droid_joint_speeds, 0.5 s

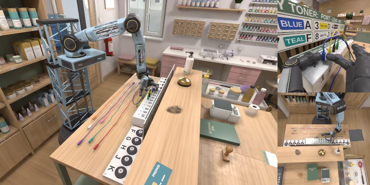R joints -28 66 12 109 -108 97 -99, 714 179 92, 78 -63 -3, -63 -78 0, 12, tips 0 -19 159, 30 96 176, 0 16 161, -30 96 175. Torso joints 592. Camera 1168 -727 682, -46 72 -52, 83 56 4

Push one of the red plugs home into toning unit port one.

[-0.02, -0.02, 0.01, 0.02, 0.02, 0.01, 0.00, 0.89, 0.000, 0.000, 0.000, 0.000, 0.041, -0.028, 0.000, 0.001, -0.002, 0.000, 0.042, -0.029, 0.000]
